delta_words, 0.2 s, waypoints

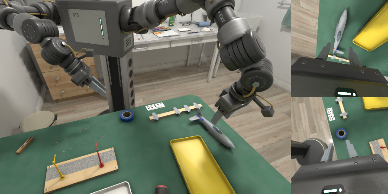R -177 365 549, 61 79 4, 26 -15 -95, 40. L 272 412 435, -11 97 22, -88 1 -48, 54. Camera 512, 0 59 81, 100 0 0

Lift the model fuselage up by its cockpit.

R right 7 down 2 away 1 tipaway 1 cw 2 tipright 2 L right 7 down 20 cw 2
